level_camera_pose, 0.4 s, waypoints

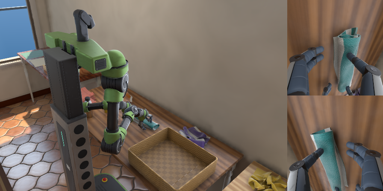R 39 1078 1495, 29 92 25, -70 38 -60, 58, tips 0 -38 146, 12 37 147, -12 37 147. L -90 1079 1596, 28 92 25, 70 -38 61, 58, tips 0 39 145, 12 -37 147, -12 -37 147. Base. Camera 1920, 0 48 88, 100 -1 0
R510769624529592525430538440058t500500500i500500500m500500500 L477770649528592525570462561058t500500500i500500500m500500500 B500500500

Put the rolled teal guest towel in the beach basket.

R515764632504600503424505435102t500479500i500522500m500522500 L486764655503600504565495575102t500521500i500478500m500478500
